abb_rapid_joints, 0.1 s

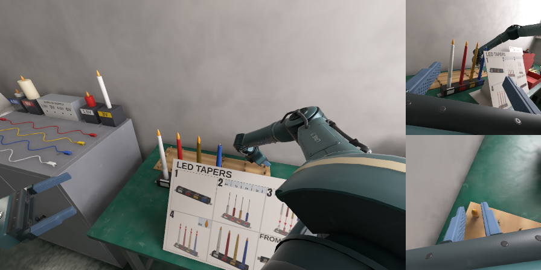R joints 76 60 -124 59 -115 71 132, 370 -671 44, -29 -65 -71, -91 41 0, 28. L joints 80 36 -112 74 23 61 -129, 511 41 260, -5 -100 7, -100 5 -5, 110. Torso joints 416. Base. Head -39 34. Camera 98 -56 613, 64 -52 -56, -63 -78 0
T_ROB_R: MoveAbsJ [75.9,60.5,-124.2,59.5,-114.9,70.9,131.9], vmax, fine, tool0;
T_ROB_R: g_MoveTo 27.8;
T_ROB_L: MoveAbsJ [80.3,36.5,-112.1,74.0,23.3,61.2,-129.2], vmax, fine, tool0;
T_ROB_L: g_MoveTo 110.0;
Set_torso [416.5];
Set_base [0.0,0.0,0.0];
Set_head [-39.2,34.4];

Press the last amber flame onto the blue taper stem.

T_ROB_R: MoveAbsJ [75.4,60.3,-124.1,58.8,-114.7,70.2,131.8], vmax, fine, tool0;
